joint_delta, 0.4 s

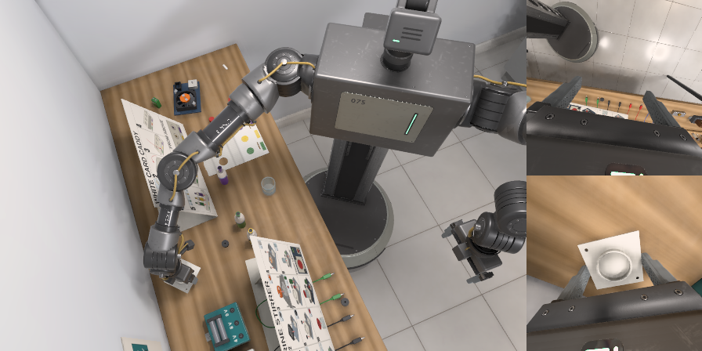R joints 75 40 -112 48 -59 12 114, 573 -501 12, -1 0 -100, 18 98 0, 91. L joints 132 37 -124 134 -63 19 125, 400 260 327, 0 0 -100, 83 55 0, 110. Torso joints 855. Base. Camera 730 -97 1338, -39 -16 -91, -25 97 -6

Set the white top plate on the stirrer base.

R561578532682442428554490 L502501501503500501502500 B500500500
